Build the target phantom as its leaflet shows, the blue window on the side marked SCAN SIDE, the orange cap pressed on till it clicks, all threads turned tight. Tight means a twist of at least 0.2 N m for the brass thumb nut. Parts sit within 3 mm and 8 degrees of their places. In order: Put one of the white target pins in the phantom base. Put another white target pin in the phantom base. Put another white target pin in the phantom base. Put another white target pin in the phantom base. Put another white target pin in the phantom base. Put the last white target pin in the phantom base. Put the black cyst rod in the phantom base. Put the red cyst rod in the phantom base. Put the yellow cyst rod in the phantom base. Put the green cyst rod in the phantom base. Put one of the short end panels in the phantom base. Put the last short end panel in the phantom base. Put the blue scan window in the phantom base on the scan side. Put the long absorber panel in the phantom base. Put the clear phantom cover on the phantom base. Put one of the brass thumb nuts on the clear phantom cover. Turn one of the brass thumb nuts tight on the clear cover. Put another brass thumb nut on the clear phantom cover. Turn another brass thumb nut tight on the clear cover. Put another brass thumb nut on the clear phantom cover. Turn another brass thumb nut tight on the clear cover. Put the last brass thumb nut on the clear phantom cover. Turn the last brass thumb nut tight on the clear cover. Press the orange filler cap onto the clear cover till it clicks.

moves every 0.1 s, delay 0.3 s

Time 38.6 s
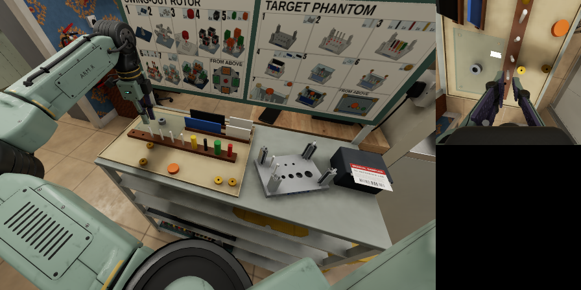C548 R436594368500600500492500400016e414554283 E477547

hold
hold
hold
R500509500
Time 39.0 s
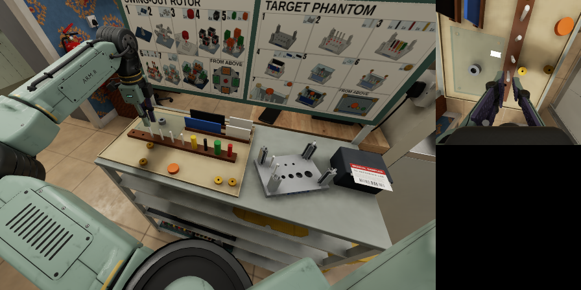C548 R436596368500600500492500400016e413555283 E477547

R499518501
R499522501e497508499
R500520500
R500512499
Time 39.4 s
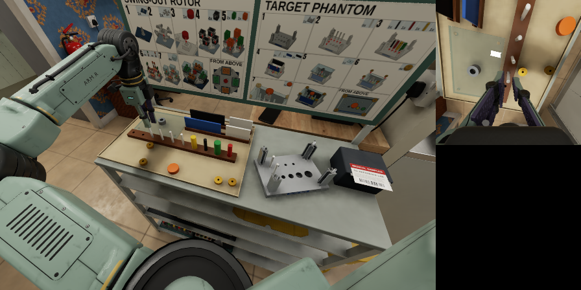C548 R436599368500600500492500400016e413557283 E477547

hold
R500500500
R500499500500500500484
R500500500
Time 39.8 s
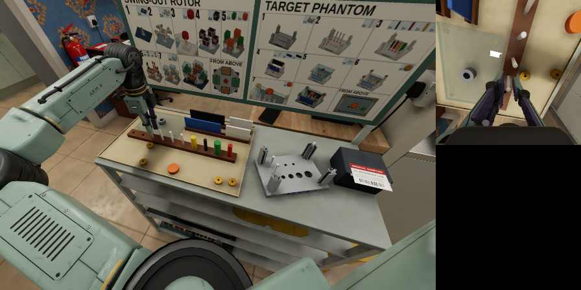C548 R436605368500600500492500400016e412559282 E477547

hold
hold
hold
hold
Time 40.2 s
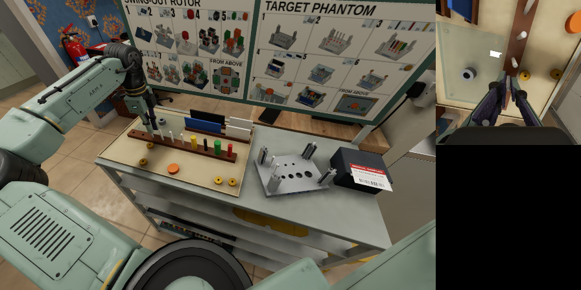C548 R436605368500600500492500400008e412559282 E477547

hold
hold
R500491500
R501480500
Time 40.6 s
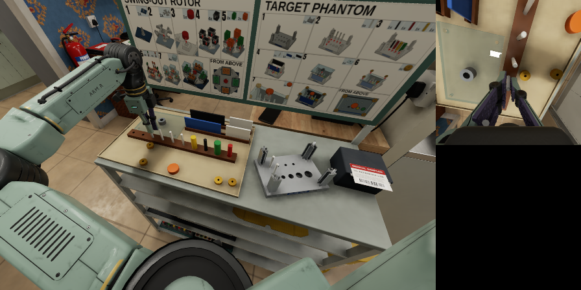C548 R436605368500600500492500400007e412559282 E477547

R502465500e507482504
R504455498e509476503
R515452493e509475501
R527459487499500500500e509477500
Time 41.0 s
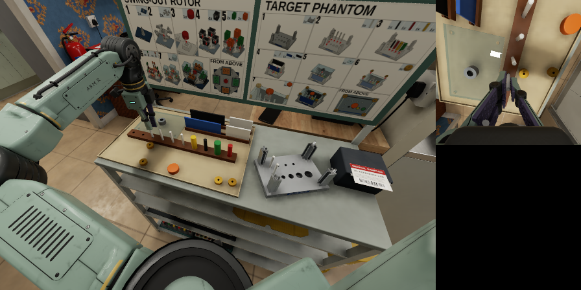C548 R436597368500600500492500400007e413555283 E477547

R538473483e507482498
R546484480e504488497
R550493477e503491498
R550498477e503493500
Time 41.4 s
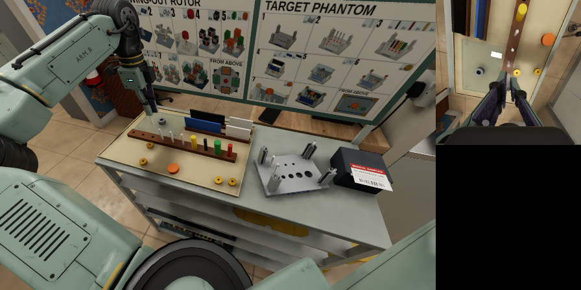C548 R446580364499600500492500400007e417545283 E477547

R551501477e505493503
R551501477e506492504
R551500476e509490506
R551500477e511489509
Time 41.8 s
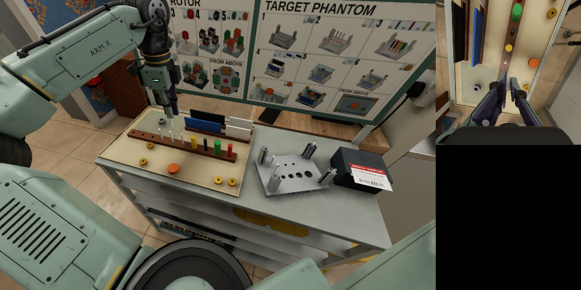C548 R465578355499600500492500400007e418542282 E477547

R550501477e511498517
R551501477e512504523
R551501478
R551501478e519499526
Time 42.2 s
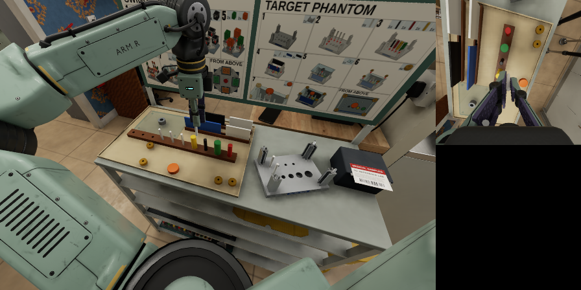C548 R489578344499600500492500400007e423538287 E477547

R552503477e521502529
R550505477e524500528
R550507477e528505532
R550509477e532506533
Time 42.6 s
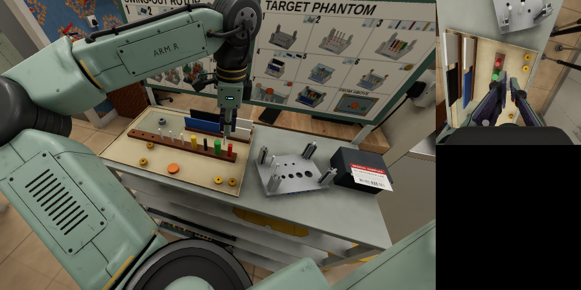C548 R511579334499600500492500400007e431537298 E477547

R549513478e535511535
R547518479e535508530
R541526481e532508525
R533531485e528519525
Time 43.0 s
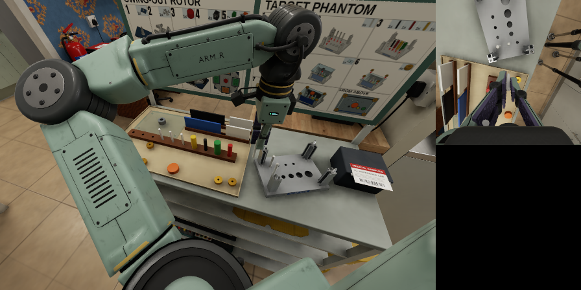C548 R529582325499600500492500400007e441538308 E477547

R520529491e517524520
R509523497e506516510
R502516499
R500509500
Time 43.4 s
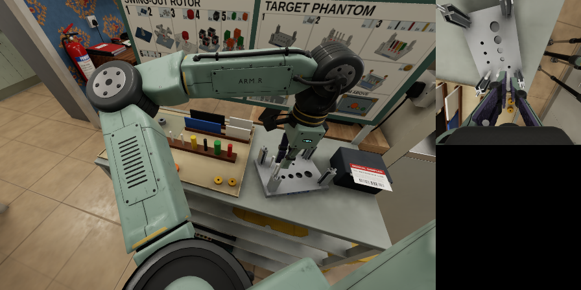C548 R546593317499600499491499400007e456543320 E477547

R500505500
R500502500
R500501500
hold
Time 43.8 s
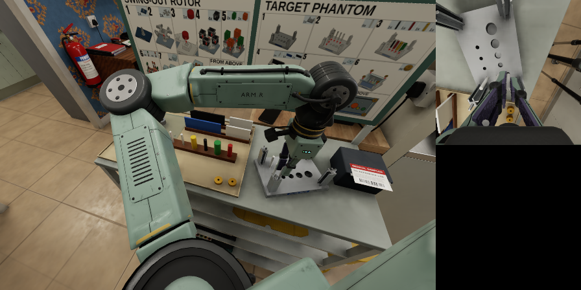C548 R547599317500600499492499400007e457548323 E477547

hold
hold
R499505500
R499511500
R500514500
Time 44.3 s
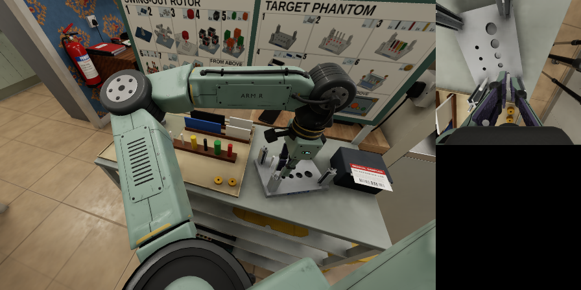C548 R547600317500600499492499400007e457549323 E477547

R500513500
R500508500
hold
hold
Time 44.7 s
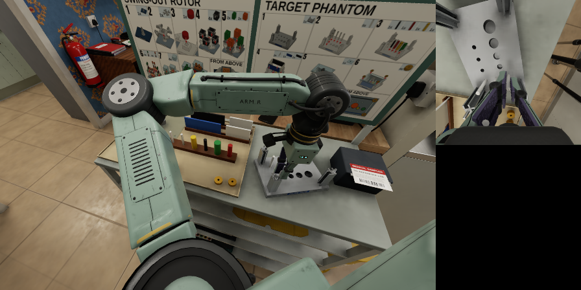C548 R547604317500600499492499400007e457550323 E477547

R500502500500500500510
R500502500500500500509
hold
hold
R500495500
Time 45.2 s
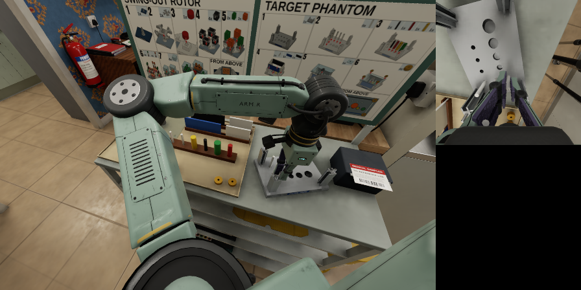C548 R547605317500600500492500400010e457551324 E477547

R500486500
R498473501e499486494
R497459502e499481492
R488458506e492485490
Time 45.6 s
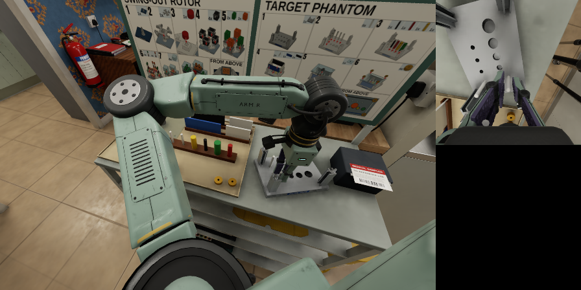C548 R547604317500600500492500400016e457551324 E477547

R474469512e478495487
R460482519500501500500
R453493522
R449499524e460515479
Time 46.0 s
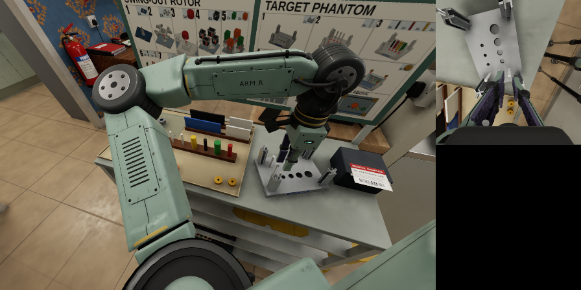C548 R543588319500600500491500400016e452545319 E477547

R447501525e459503469
R448500524500501501500e464498467
R449500524e468494465
R448500525e472498468
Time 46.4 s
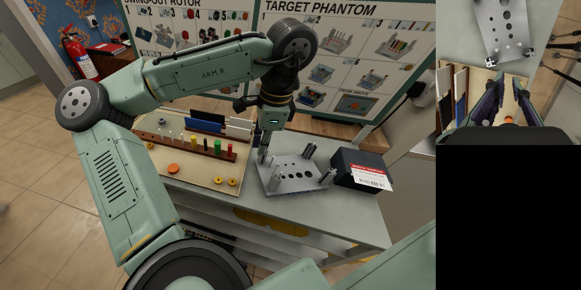C548 R523585328501600500491500400016e435550309 E477547

R448500525500501501500e477504474
R449501524e481498473
R449501524e484496474
R448501524501501501500e486504480
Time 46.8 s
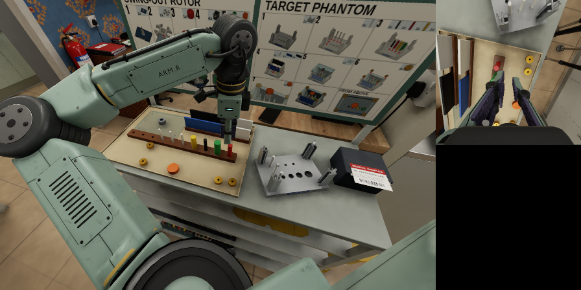C548 R501585339500600499490500401016e423550296 E477547

R448502525e489502482
R448504525e492496483
R449504525501501500500e494499488
R450507524e494506493
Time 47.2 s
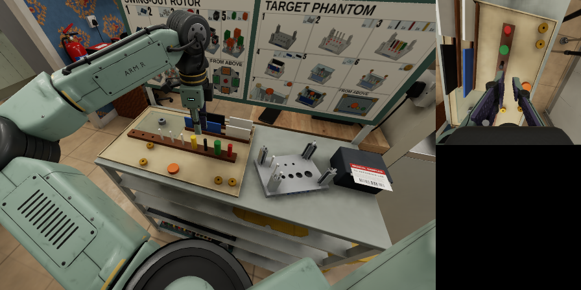C548 R481585348500600499488500401016e418550289 E477547

R450511524
R459514520
R475516512
R488515507
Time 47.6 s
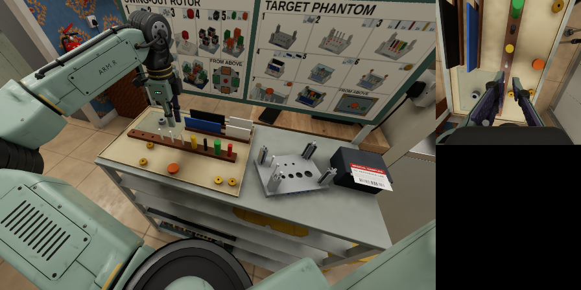C548 R460588359501600500487500401016e415550284 E477547

R496511503
R500506501500501501500
R501503500
hold
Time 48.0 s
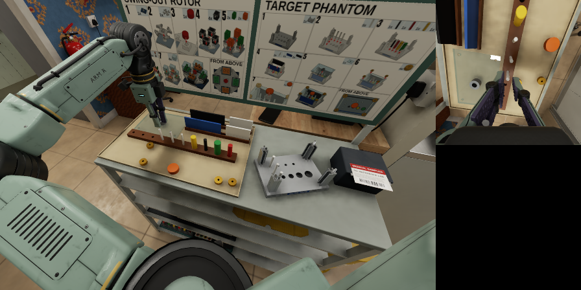C548 R447594365501600500487500401016e413555284 E477547

R500501500
hold
hold
R500509500e499501498
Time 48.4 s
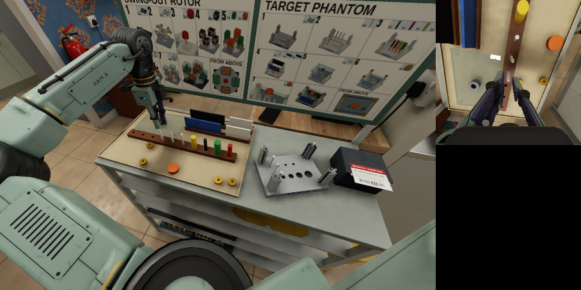C548 R447596365500600500486500401016e413556284 E477547

R500518500
R499522500
R500520500
R501512500
R500504500
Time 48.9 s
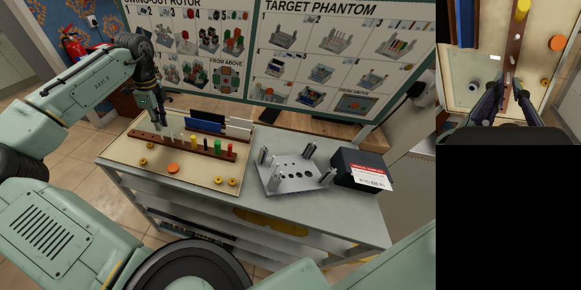C548 R447600365500600500486500401016e412559283 E477547

R500500500
R500500500500500500484
R500500500
hold
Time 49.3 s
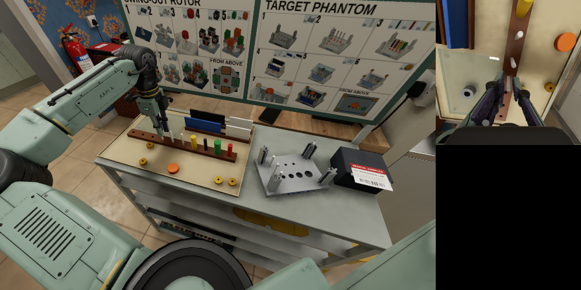C548 R447605365500600500486500401016e412560283 E477547

hold
hold
hold
hold
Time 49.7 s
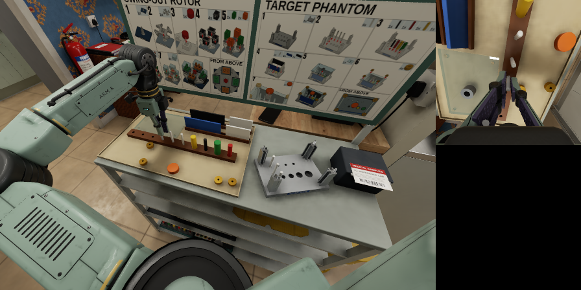C548 R447605365500600500486500401007e412560283 E477547

hold
hold
hold
R500491500
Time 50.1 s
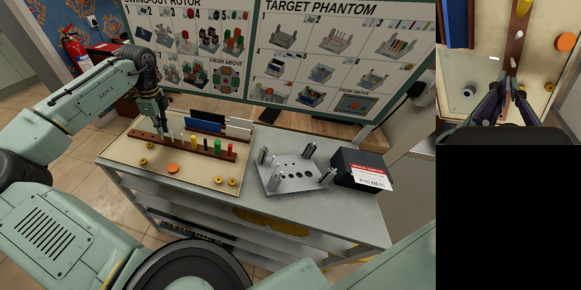C548 R447605365500600500486500401007e412560283 E477547

R500480500
R502464499e506480502
R504454499e509473502
R510449497e511472503
R518451495e512474504
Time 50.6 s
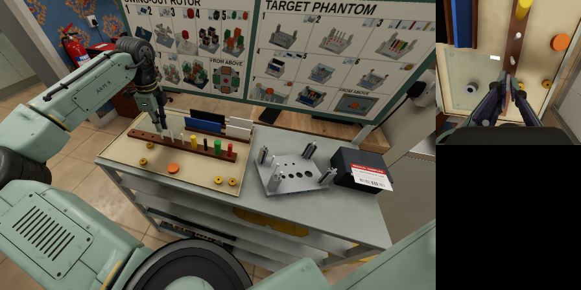C548 R447597365500600500486500401007e413556284 E477547

R529456492e513476506
R539462489e514478507
R545474486e513482507
R549482485e513485508
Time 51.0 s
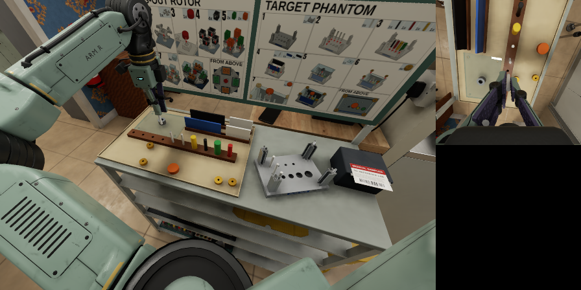C548 R455576362500600500486500401007e418545285 E477547

R551490485e513487509
R553495484e514488510
R554499484e515489512
R553500485e517490513
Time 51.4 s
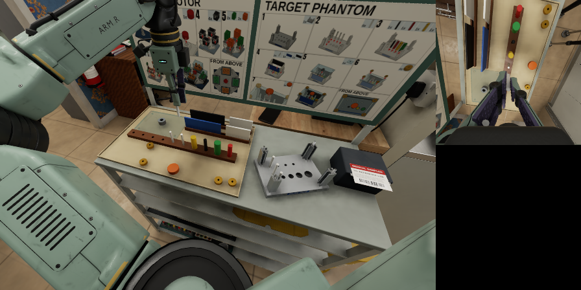C548 R475567356499600500486500401007e424538289 E477547

R554501485e519492516
R553501484e519502524
R553502484e521502526
R553505485e525504528
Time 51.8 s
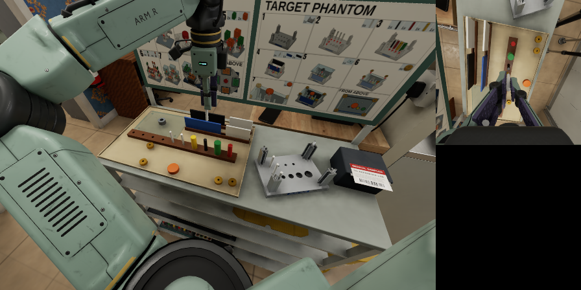C548 R498566349499600500486500401007e432533295 E477547

R554508484e528506529
R553511484
R551515485e531506526
R549520486e531513528
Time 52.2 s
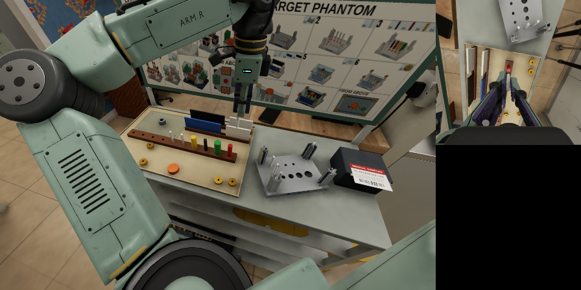C548 R518568343499600500486500401007e439534303 E477547

R546528486
R539534489
R531542491
R522545494e511515512
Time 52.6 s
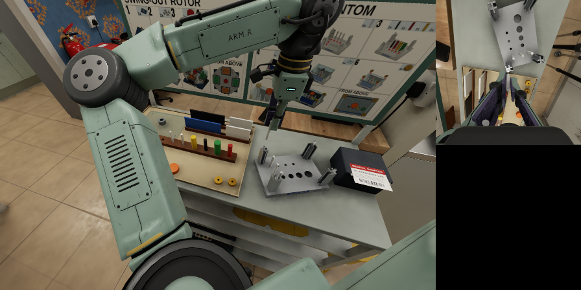C548 R540575336499600500486500401007e453537315 E477547

R511538497e504512507
R503526499
R500516500
R500509500
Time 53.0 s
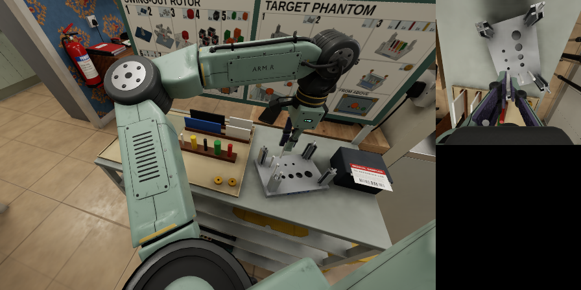C548 R552594333499600500486499401007e463543323 E477547

R499505500
R499503500
hold
hold
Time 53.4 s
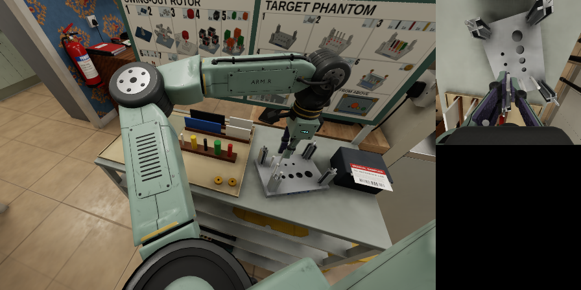C548 R552599332500600500486500401007e463545324 E477547

hold
R500505501
R500510501
R500514500
R500514500
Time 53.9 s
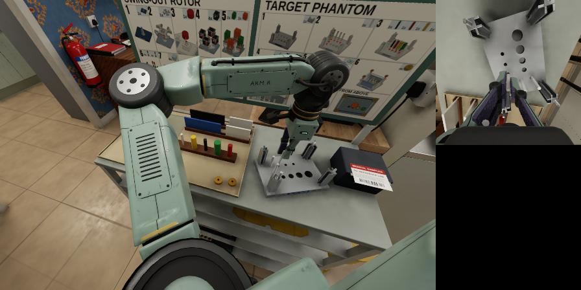C548 R552600333500600500486500401007e462546324 E477547

R500508500
R500503500
hold
hold
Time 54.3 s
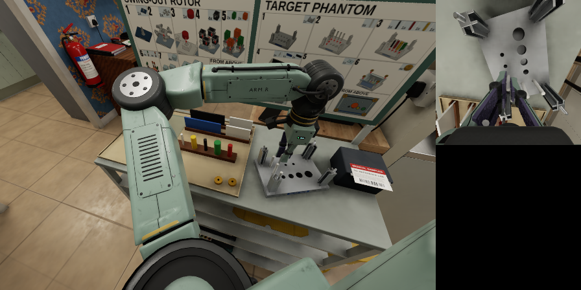C548 R552605333500600500486500401007e462549325 E477547

R499502500500499500510
R499502500500499500509
R500502500500500500500
hold
